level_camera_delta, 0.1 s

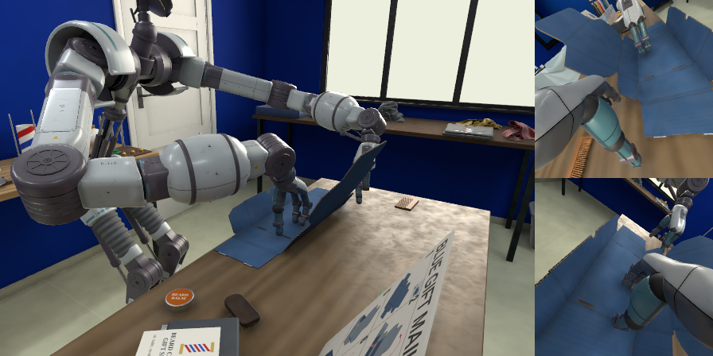R 65 436 867, -2 100 -4, 61 4 79, 69, tips 22 14 153, 31 104 154, 6 102 154. L 320 426 1087, 0 100 -2, 25 2 97, 85, tips 21 14 152, 22 -129 153, 9 -55 93. Base. Camera 461, 0 33 94, 100 -1 0

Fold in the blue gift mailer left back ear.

R498513499497500503502t500500500i500504500m500501500 L501502500500500500501t500500501i500500501m500500500 B500500500
